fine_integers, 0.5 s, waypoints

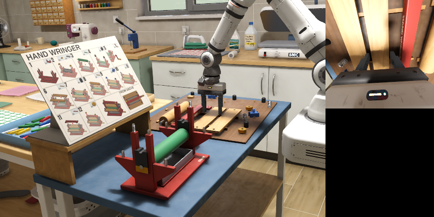R 530 -34 48, 0 0 -100, 100 10 0, 60. Base. Camera -148 1259 528, 56 -77 -30, -82 -57 -6
52979,-3378,4803,-21104,-23254,-9,6023,0,0,0

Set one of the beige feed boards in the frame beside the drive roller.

53046,-3371,3291,-21131,-23283,-69,2023,5,0,1
